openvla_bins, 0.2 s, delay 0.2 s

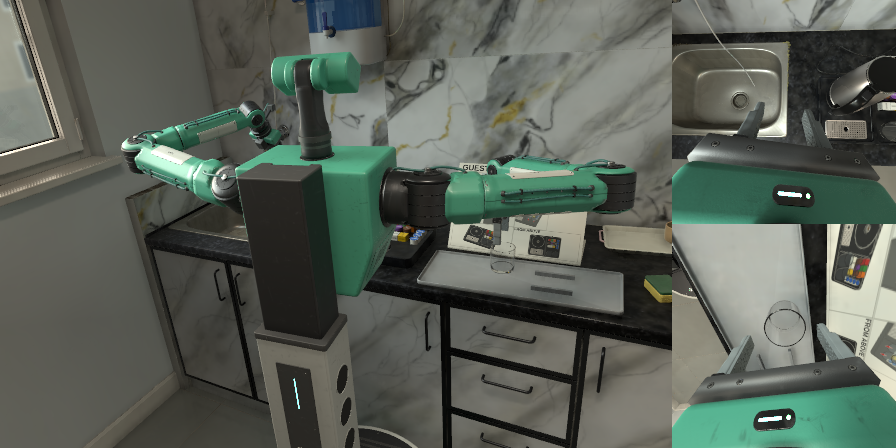R 504 30 1533, 10 91 40, 48 -40 78, 94. L -210 -256 1822, 32 51 80, 80 30 -51, 56. Base. Camera 804, -10 -91 -39

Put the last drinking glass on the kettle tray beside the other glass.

128 128 128 128 128 128 218 128 128 128 128 128 128 131 128 128 128
